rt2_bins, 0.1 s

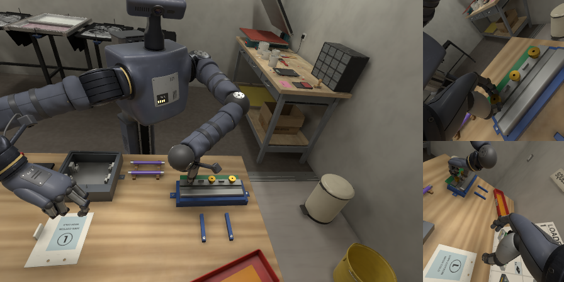R 327 -463 200, 0 0 -100, 80 60 0, 62, tips 15 8 125, 24 86 125, 6 86 125, -10 40 66, -22 39 60. L 381 -95 66, -1 0 -100, 50 -87 0, 20, tips 19 -30 124, 23 -64 125, 6 -64 125, -10 -43 56, -22 -42 51. Base. Camera 733 -496 670, -46 64 -61, 74 66 13

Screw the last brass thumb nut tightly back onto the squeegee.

0 128 128 128 128 128 128 88 128 128 128 128 128 128 128 128 128 128 128 128 128 128 128 128 127 128 128 130 110 242 128 128 128 128 128 128 128 128 128 128 128 128 128 128 128 128 128 128
